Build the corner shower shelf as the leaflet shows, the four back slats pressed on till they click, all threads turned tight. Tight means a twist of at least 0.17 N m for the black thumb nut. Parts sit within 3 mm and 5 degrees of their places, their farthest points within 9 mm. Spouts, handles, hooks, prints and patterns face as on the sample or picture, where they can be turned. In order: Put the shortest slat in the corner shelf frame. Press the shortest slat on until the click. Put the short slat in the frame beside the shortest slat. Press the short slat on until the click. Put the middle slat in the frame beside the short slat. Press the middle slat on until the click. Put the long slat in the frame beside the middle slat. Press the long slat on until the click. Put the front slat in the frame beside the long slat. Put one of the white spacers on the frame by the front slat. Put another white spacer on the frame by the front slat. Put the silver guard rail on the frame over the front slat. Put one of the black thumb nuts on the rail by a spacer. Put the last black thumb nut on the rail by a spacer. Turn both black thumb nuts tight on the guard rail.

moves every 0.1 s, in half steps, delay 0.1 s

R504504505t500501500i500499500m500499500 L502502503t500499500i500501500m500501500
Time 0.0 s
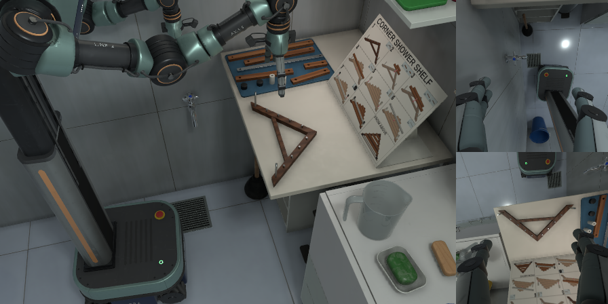C549 R527696496500600500487500599126t500425646i512574647m488574647e457664474 L447738580500600500513500401126t500575645i512426647m488426647e370698584

R498518491502494499500t500509500i500491500m500491500 L508502504t500491500i500509500m500509500
R495542469503484498500t500512500i500488500m500488500 L524502505t500488500i500512500m500512500
R489564448505476496500t500511500i500489500m500489500 L546502506t500489500i500511500m500511500
R483574440506472495500t500508499i500490499m500490499 L565502507t500491500i500511500m500511500
R474576437504468495500t500507500i500489500m500489500 L564502510t500493500i500511500m500511500
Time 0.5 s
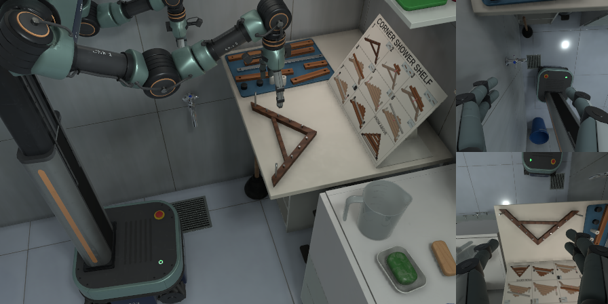C549 R523707486503600504472497596105t500438646i512560647m488560647e451675468 L455738581500600500513500401106t500562646i512439647m488439647e379700581

R469568441501468492500t500506500i500489500m500489500 L547504510t500494500i500511500m500511500
R461560444498468491500t500506500i500488500m500488500 L526504508t500494500i500511500m500511500
R457552445496470491500t500507500i500489500m500489500 Lt500494500i500511500m500511500
R455548446496468491500t500507500i500489500m500489500 Lt500493500i500511500m500511500
R455542446494468492500t500508500i500488500m500488500 Lt500492500i500511500m500511500
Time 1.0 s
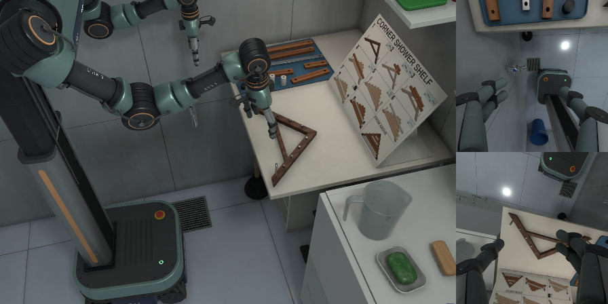C549 R513722470510599505445501584079t500448646i512544647m488544647e435691459 L461738582500600500513500401080t500553646i512456647m488456647e386700580

R453538450492468493500t500509500i500488500m500488500 Lt500491500i500512500m500512500
R453532453492468493500t500509500i500488500m500488500 L505504504t500491500i500512500m500512500
R452526458492470493500t500509500i500489500m500489500 Lt500491500i500512500m500512500
R450520462492470493500t500509500i500495500m500495500 Lt500491500i500511500m500511500
R449516465491470494500t500512500i500496500m500496500 Lt500489500i500506500m500506500
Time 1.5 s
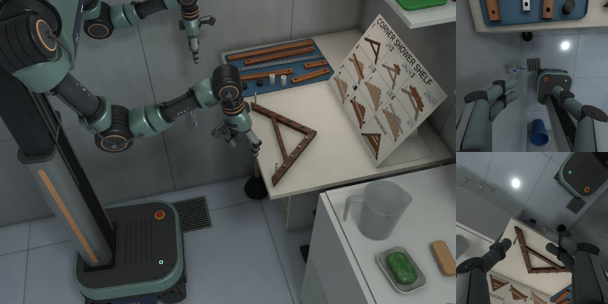C549 R500729457516599503424511564051t500460646i512528647m488528647e418700450 L462738582500600500513500401051t500540646i512472647m488472647e386700580

R451512467491470494500t500512500 Lt500488500i500505500m500505500
R451508471491468494500t500504499i500495499m500495499 Lt500487500
R451504474490468493500t500512497i500488497m500488497 Lt500495499i500505499m500505499
R453502477490470493500t500505499i500497499m500497499 Lt500487496i500511497m500511497
R453498480489470496500t500512497i500494498m500494498 Lt500498500i500499500m500499500
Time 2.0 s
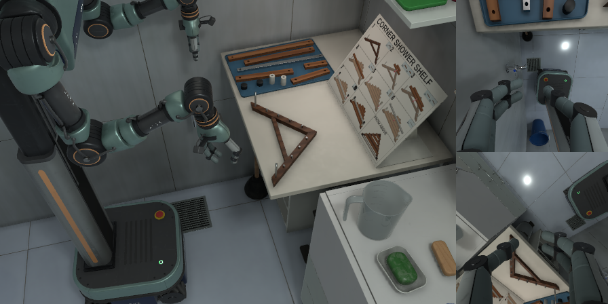C549 R486731448522598500410521539028t500475644i512520645m488520645e402703443 L462738582500600500513500401029t500526645i512480646m488480646e386700580

R457496485490472497500t500498501i500506501m500506501 Li500497500m500497500
R464496489492476496500 Li500494501m500494501
R478498494495482496500 Lt500501500
R493500500i500503501m500503501
hold
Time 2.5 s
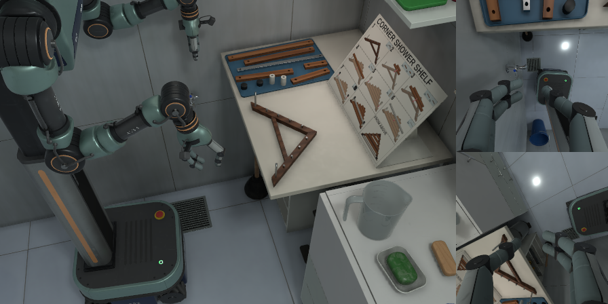C549 R478729445526597499405525520035t500473645i512525646m488525646e392703439 L461738582500600500513500401030t500524645i512477646m488477646e386700580

hold
hold
hold
R502504506 L502504503
R503506508 L504506505
hold
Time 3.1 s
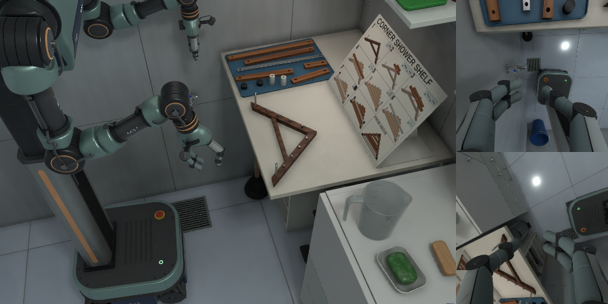C549 R478729445525597499405525520036t500473645i512526647m488526647e392703440 L462738582500600500513500401030t500524645i512477646m488477646e387700580

hold
R504502505 L502504503
hold
B502500498
B509498492
B521496481
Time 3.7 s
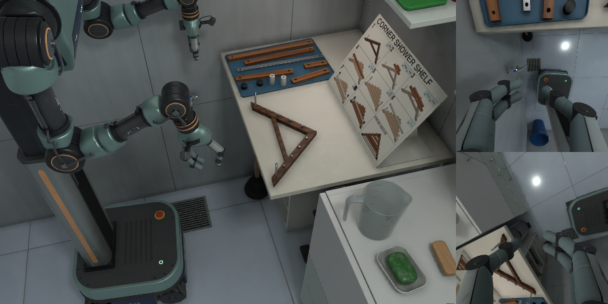C549 R478729445525597498405525521036t500473645i512526647m488526647e393703440 L462738582500600500512500401030t500524645i512477646m488477646e389700580

B534493470
B545490461
B552488455
B559487449
R488498491500500500500 B561486445
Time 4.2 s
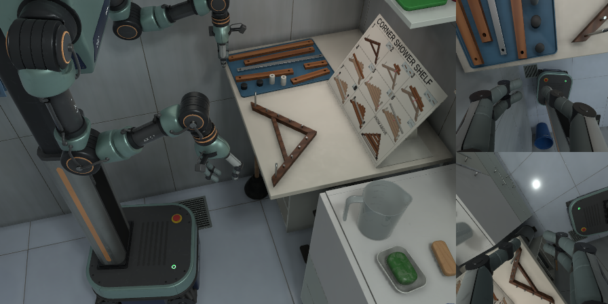C549 R496730431524597495409524533036t500473645i512526647m488526647e409703432 L498740568499600500499500400030t500524645i512477646m488477646e425700572

B563484442
B560483444
B555485450
B549488456
B541492464
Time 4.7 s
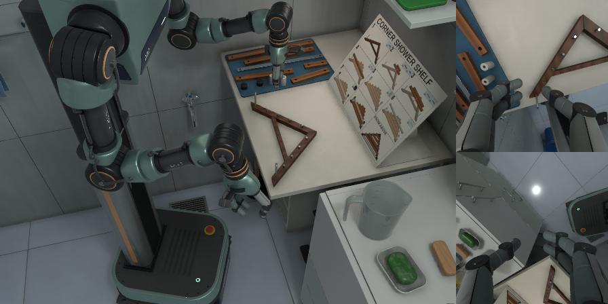C549 R510730400523597490417525551036t500473645i512526647m488526647e425703420 L539739534500600501479501402030t500524645i512477646m488477646e469700555

B529495474
B516497485
hold
hold
hold
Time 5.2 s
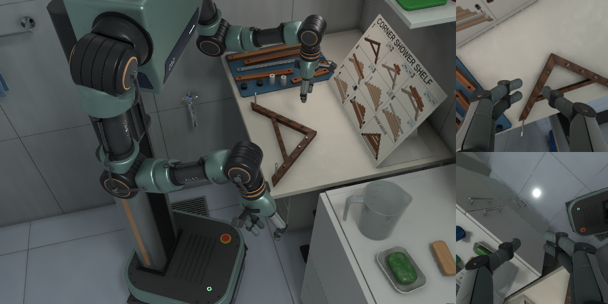C549 R514730391522597489421525556036t500473645i512526647m488526647e429703417 L553739523500600500473500404030t500524645i512477646m488477646e479700550

hold
hold
hold
hold
hold
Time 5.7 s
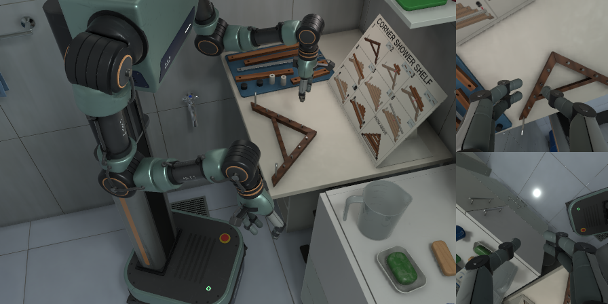C549 R515730391522597489421524556036t500473645i512526647m488526647e430703417 L553739523500600500473500404030t500524645i512477646m488477646e480700550

hold
hold
L505504521500498500500
L514512547500492500500
L522518573500484500500
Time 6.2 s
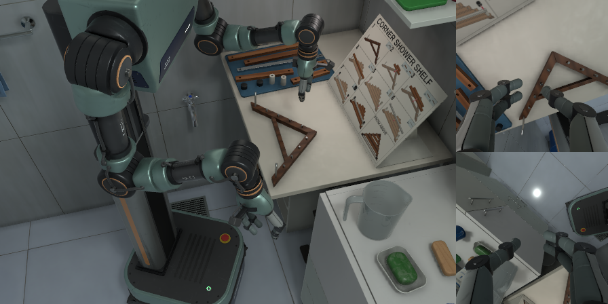C549 R514730391522597489421525556036t500473645i512526647m488526647e430703417 L553740526500600500474500404030t500524645i512477646m488477646e481699555

L526522593502478499500
L527524604502472499500
L527524604502470499500
L528524601503470500500
L529524600504470499500
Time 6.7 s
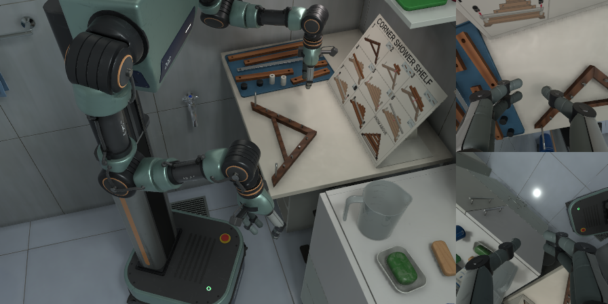C549 R514730392522597488421525556036t500473645i512526647m488526647e430703417 L561746551500600501496501400030t500524645i512477646m488477646e486687577

L530524602504470499500
L530524602502472499500
L529524603502480499500
L528524601502490499500
L528524599502496499500
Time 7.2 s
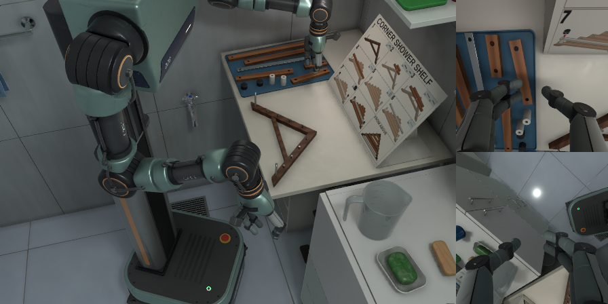C549 R514730392522597488421525556036t500473645i512526647m488526647e430703417 L569754578499600503519503402030t500524645i512477646m488477646e492679584

L526524593
L517524567
L510524540
L502514516
L498504504
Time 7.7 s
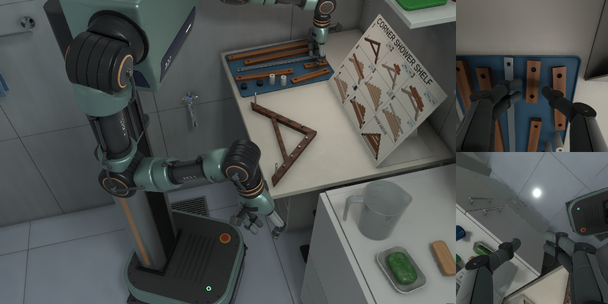C549 R514730392522597488421525556036t500473645i512526647m488526647e430703417 L574761597499600503520503402030t500524645i512477646m488477646e500678582

L497498500
hold
hold
hold
hold
hold
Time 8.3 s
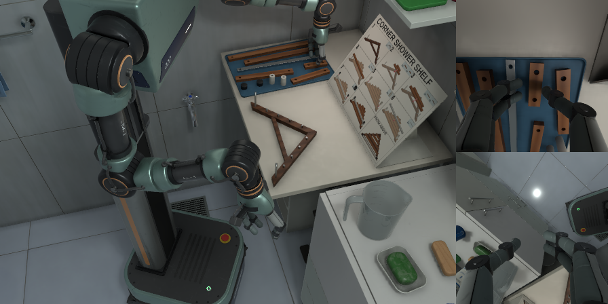C549 R514730392522597488421525556036t500473645i512526647m488526647e430703417 L574761597499600504520504402030t500524645i512477646m488477646e500678581

L495494496
L494492495
L495492496
L496494498
hold
hold
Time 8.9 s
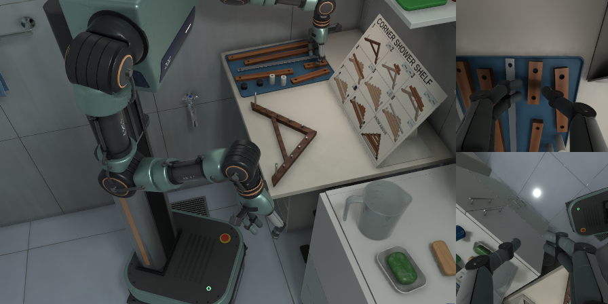C549 R514730392522597488421525556036t500473645i512526647m488526647e430703417 L574760597499600504520504402030t500524645i512477646m488477646e499678582

L496512495
L497524492
L497522492
L500514497
L499508498
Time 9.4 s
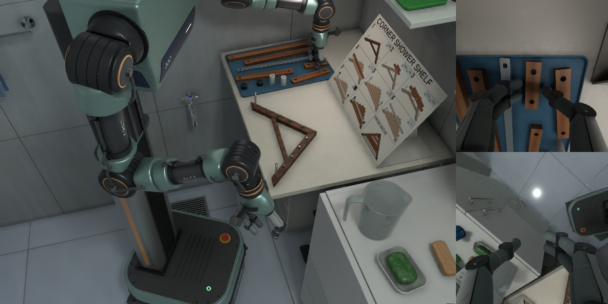C549 R514730392522597488421525556036t500473645i512526647m488526647e430703417 L574765596499600504520504402030t500524645i512477646m488477646e500680579

hold
L497498500
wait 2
L499498498t500496500i500503500m500503500
L499500498t500493500i500507500m500507500
L497498500t500497500i500502500m500502500
Lt500498500i500502500m500502500
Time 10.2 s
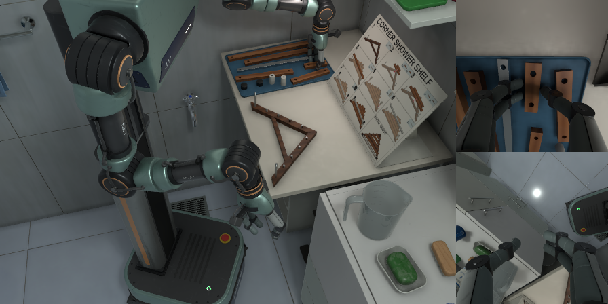C549 R514730392522597488421525556036t500473645i512526647m488526647e430703417 L574766596499600504520504402023t500520645i512480646m488480646e501680579

L497494500
L498490497t500495498i500504499m500504499
L496476491500504500500t500492497i500506498m500506498
L492464479500510500500t500491497i500507498m500507498
L486468453500522500500
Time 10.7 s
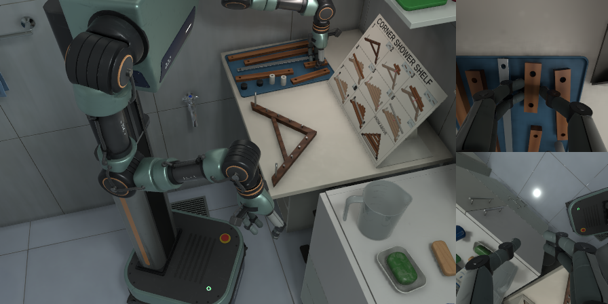C549 R514730392522597488421525556036t500473645i512526647m488526647e430703417 L574763595499600504518504402021t500519645i512481646m488481646e498679581

L479480428500532500500t500493498
L478490419500536500500
L479494421500538500500
L481494424500538500500
L482494429498538501500
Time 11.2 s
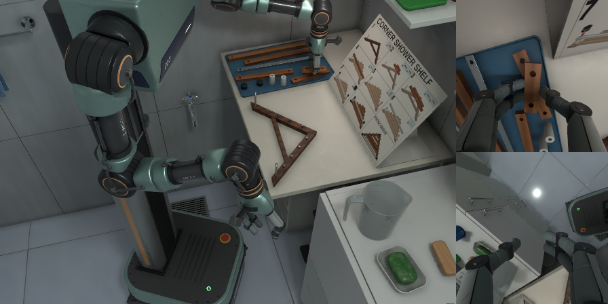C549 R514730392522597488421525556036t500473645i512526647m488526647e430703417 L569759576501600504488504401020t500519645i512481646m488481646e491684579

L481496430498538501500
L482496431500538500500
L483496433500538500500
L482496431500540500500
L483496436500538500500
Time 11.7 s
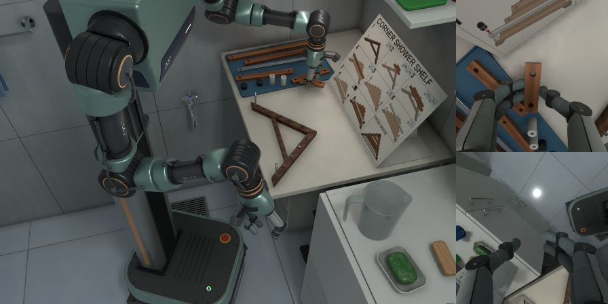C549 R514730392522597488421525556036t500473645i512526647m488526647e430703417 L565758558502600504454504411020t500519645i512482646m488482646e486691571

L483496436500538500500
L483496433498538501500
L480496433498538501500
L483496433500538500500
L483496433500538500500
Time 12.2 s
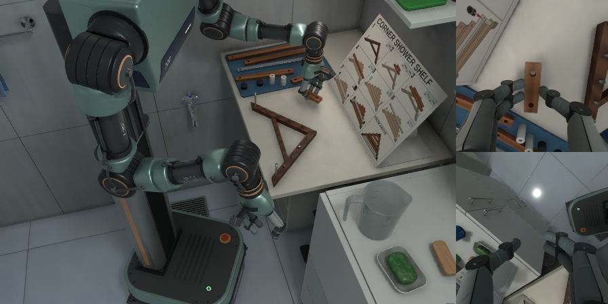C549 R514730392522597488421525556036t500473645i512526647m488526647e430703417 L561758541502600502426503433020t500519645i512482646m488482646e483697559

L482496429500538500500
L479496428500538500500
L481496427500538500500
L480496425500538500500
L480496423500538500500
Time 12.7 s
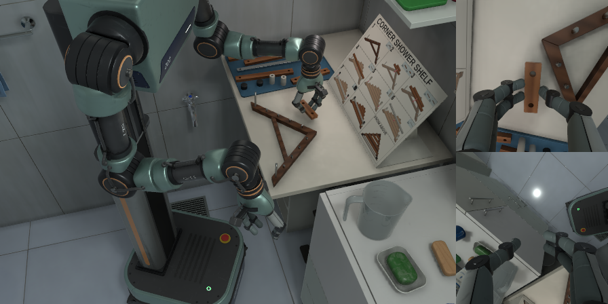C549 R514730391522597488421525556036t500473645i512526647m488526647e430703417 L557757522503600502407504462020t500519645i512482646m488482646e478702541

L478496419500536500500
L482496431499526498500
L486496448499514498500
L493502473
L496508491
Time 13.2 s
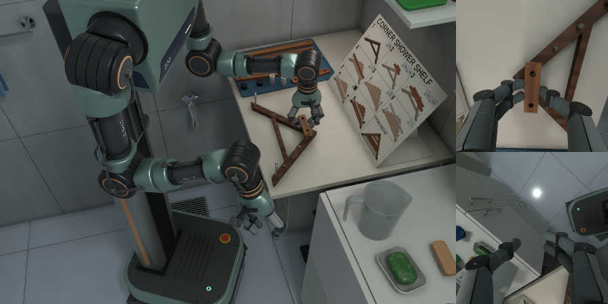C549 R514730391522597489421525556036t500473645i512526647m488526647e430703417 L553757504504600500401504485020t500519645i512482646m488482646e474703525

L498508501
L498504501
L498502501
hold
hold
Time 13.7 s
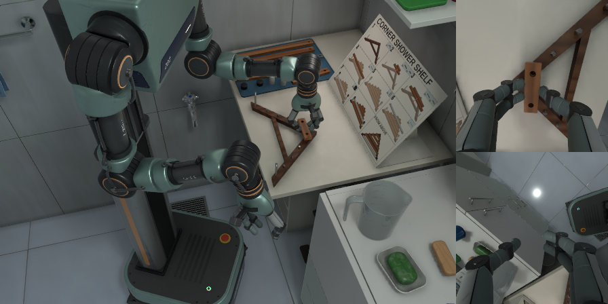C549 R514730391522597489421525556036t500473645i512526647m488526647e430703417 L553759504504600500401504485020t500519645i512482646m488482646e474703525

hold
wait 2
L498498504
hold
hold
L498500501
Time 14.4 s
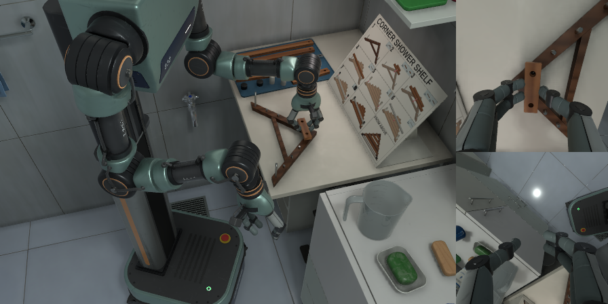C549 R514730391522597489421525556036t500473645i512526647m488526647e430703417 L552759504504600500401504485020t500519645i512482646m488482646e474703526

hold
hold
L500502503
L500506503502500499500
L500508503
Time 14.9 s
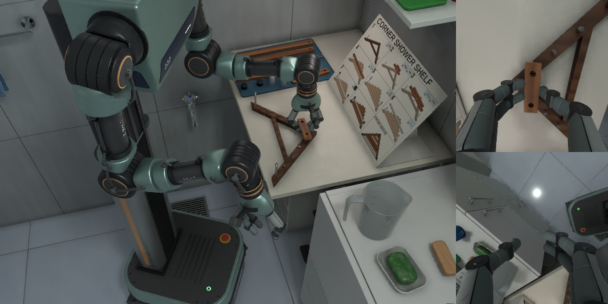C549 R514730391522597489421525556036t500473645i512526647m488526647e430703417 L553760505504600501401504485020t500519645i512482646m488482646e474703526

L498508501
L498508501
L497508500
L497506500
L498504501
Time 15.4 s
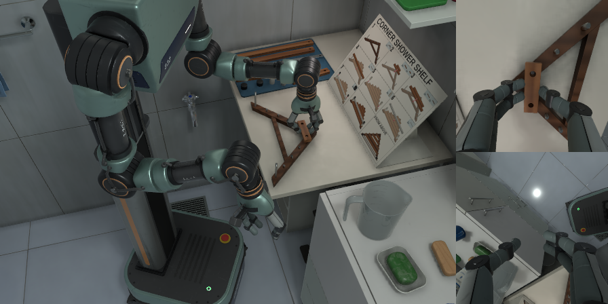C549 R514730391522597489421525556036t500473645i512526647m488526647e430703417 L553762505504600501401504485020t500519645i512482646m488482646e474703526

hold
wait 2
Lt500496499i500503499m500503499
L498500501t500499500i500501500m500501500
Lt500502500i500498500m500498500
L497496500t500503500i500497500m500497500
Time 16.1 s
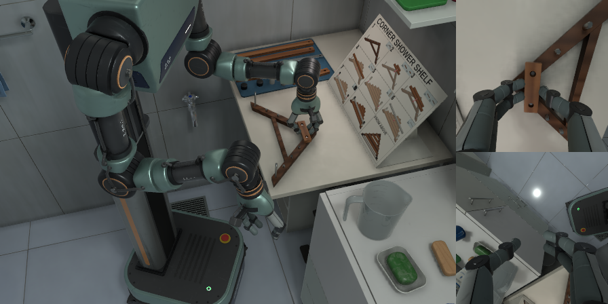C549 R514730391522597489421525556036t500473645i512526647m488526647e430703417 L553763505504600501401504485021t500519645i512481646m488481646e474703526

L497486500
L497476500500502503500i500498500
L493478500t500502500m500499500
L487486499500500503500m500499500
L478496497i500499500
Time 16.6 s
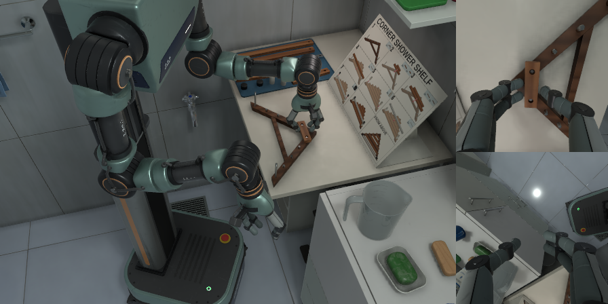C549 R514730391522597489421525556036t500473645i512526647m488526647e430703417 L552759505503600501401503485027t500523645i512478646m488478646e473703526

L472500496500500503500t500501500
L475504496m500499500
L484508499
L492514499
L497518500
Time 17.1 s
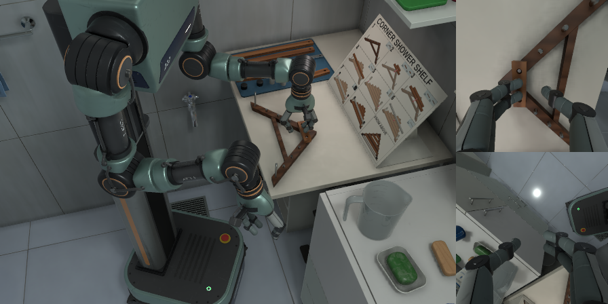C549 R514730391522597489421525556036t500473645i512526647m488526647e430703417 L547760504502600501401502485029t500524645i512478646m488477646e469703525

L497522500i500499501m500499501
L496526501
L493526500i500497502m500497502
L493528500i500496503m500496503
L493528500499500506500i500495503m500495503
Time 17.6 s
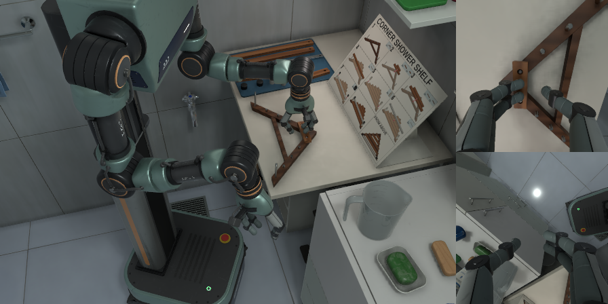C549 R513730391522597489421525556036t500473645i512526647m488526647e430703417 L548761504504600501401504485027t500524645i512480644m488480644e469703525

Li500494504m500494504
Li500493504
Li500492505m500493505
L492524499i500494503m500494503
L492512499t500497500i500498502m500498502
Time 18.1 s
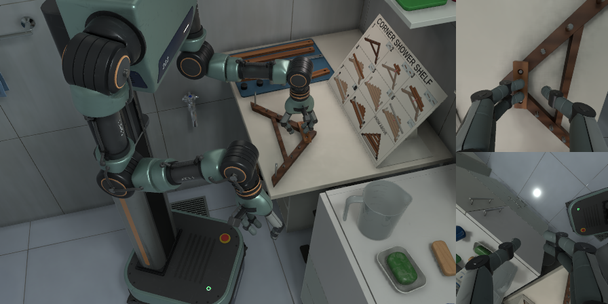C549 R513730391522597489421525556036t500473645i512526647m488526647e430703417 L548761504505600501401505485027t500524645i512480645m488480645e469703525

L493496500t500499500i500498501
L499480508499506506500i500499501m500499501
L503466520500512503500m500500501
L510468547498522501500
L515484571500532500500
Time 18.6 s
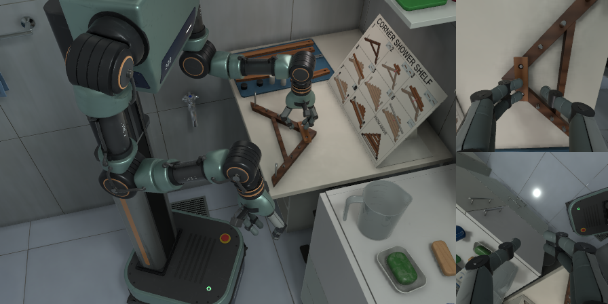C549 R514730391522597489421525556036t500473645i512526647m488526647e430703417 L548756508502600500400502494028t500523645i512477647m488477647e470703530

L519496580500536500500m500501499
L520500577500538500500
L520502575500538500500
L517502570500538500500
L515500568499538498500
